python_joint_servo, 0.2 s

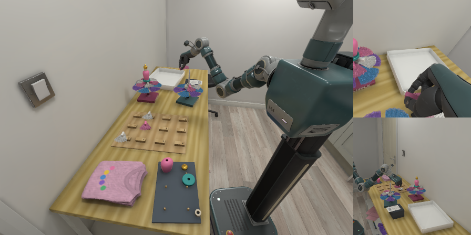R joints 11 47 58 93 25 -94 22, 358 -693 234, 30 9 -95, 39 -92 4, 0, tips 16 38 123, 16 59 125, 6 45 64, -10 43 56, -22 42 51. Torso joints 705. Base. Camera 526 435 634, -10 -79 -60, -99 11 2
arm.servo_j([0.183, 0.816, 1.007, 1.619, 0.436, -1.648, 0.383])
arm.gripper.move(0.000)
arm.move_thumb(0.016, 0.038, 0.123)
arm.move_index(0.016, 0.059, 0.125)
arm.move_middle(0.006, 0.045, 0.064)
arm.move_ring(-0.010, 0.043, 0.056)
arm.move_little(-0.022, 0.042, 0.051)
torso.move(0.705)
base.move(0.000, 0.000, 0.000)

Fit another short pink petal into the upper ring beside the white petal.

arm.servo_j([0.077, 0.728, 1.200, 1.774, 0.503, -1.743, 0.278])
arm.move_thumb(0.017, 0.048, 0.120)
arm.move_index(0.018, 0.050, 0.122)
arm.move_middle(0.006, 0.045, 0.063)
arm.move_little(-0.021, 0.042, 0.051)
